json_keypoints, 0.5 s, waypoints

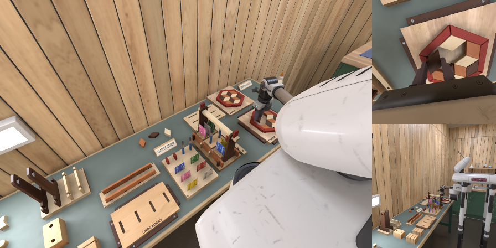R 578 -526 69, -1 0 -100, 0 -100 0, 33. Base. Camera 185 235 809, 58 -38 -72, -57 -82 -4
{"arm": {"points": [578.6, -525.2, 188.5, 578.1, -499.1, 68.4, 577.9, -552.0, 68.6]}, "base": [0.0, 0.0, 0.000]}

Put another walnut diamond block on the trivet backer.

{"arm": {"points": [577.6, -524.9, 176.3, 577.1, -503.7, 56.3, 577.0, -546.7, 56.4]}, "base": [0.0, -0.2, 0.000]}
